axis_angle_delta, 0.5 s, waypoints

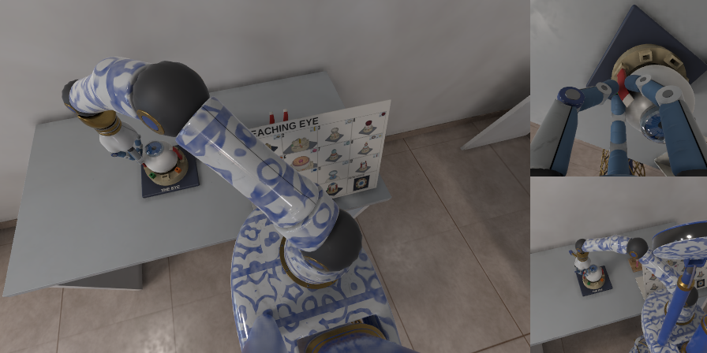R 472 418 121, 4 4 -100, 4 -100 -4, 12, tips 0 -9 146, 15 8 149, -15 8 148. Base. Head -15 64. Camera 0 135 762, 42 -11 -90, -26 -97 0

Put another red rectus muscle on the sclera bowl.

position: 0.0 0.0 0.0; gripper: 2.7; thumb: 0.0 -1.1 0.0; index: 0.4 0.3 -0.2; middle: -0.5 0.3 -0.1
base: 0.0 0.0 0.0
head: 0.0 -0.1
